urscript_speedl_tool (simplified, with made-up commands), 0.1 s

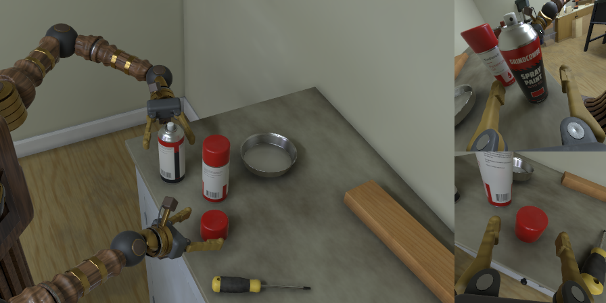R -21 1024 811, 68 42 60, 66 0 -75, 100. L -111 983 1057, 19 22 -96, -98 0 -19, 100. Camera 1071, 3 69 72, 100 -4 0

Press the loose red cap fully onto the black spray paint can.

right: speedl(in_tool([0.000, -0.001, 0.088, 0.01, 0.01, -0.02]), a=5)
right: rq_move(0)
left: speedl(in_tool([0.001, -0.002, 0.086, 0.00, 0.00, 0.00]), a=5)
left: rq_move(0)
